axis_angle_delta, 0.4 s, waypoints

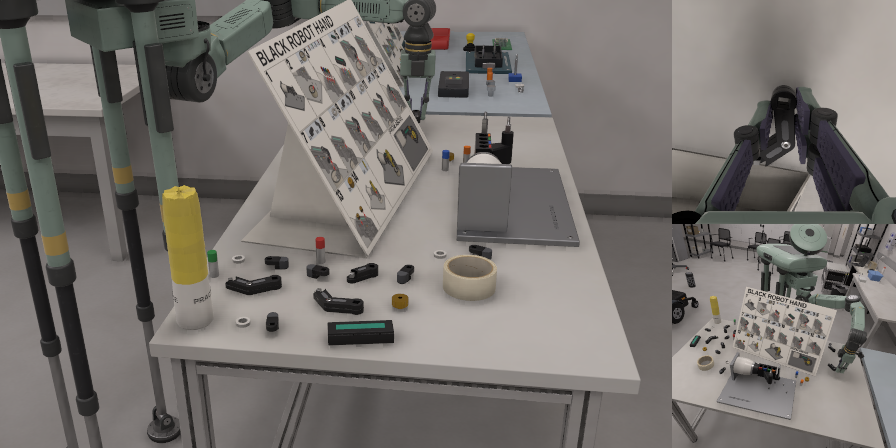R 777 -140 64, -1 1 -100, 76 -65 -1, 21. Base. Camera -427 -1514 609, 51 74 -43, 82 -58 -2

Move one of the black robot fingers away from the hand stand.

position: 3.7 -3.5 -0.3; rotation: -0.01 -0.05 1.00 14.4; gripper: 0.0
base: 0.0 0.0 0.0
